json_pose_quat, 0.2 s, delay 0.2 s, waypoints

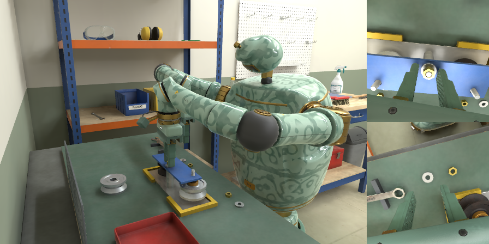R 359 -163 115, -1 1 -100, 2 100 1, 40. L 498 12 117, 0 0 -100, -14 -99 0, 29. Base. Camera 822 716 446, -45 -85 -26, -88 47 0
{"right": {"position": [0.359, -0.163, 0.115], "rotation": [0.006, -0.012, -1.000, -0.005], "gripper": 0.040}, "left": {"position": [0.498, 0.012, 0.117], "rotation": [0.001, -0.998, 0.070, 0.000], "gripper": 0.029}, "base": [0.000, 0.000, 0.000]}

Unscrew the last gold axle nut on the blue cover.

{"right": {"rotation": [0.007, -0.013, -1.000, -0.007]}, "left": {"position": [0.497, 0.012, 0.116], "rotation": [0.000, -0.845, 0.535, 0.000]}, "base": [0.000, 0.000, 0.001]}
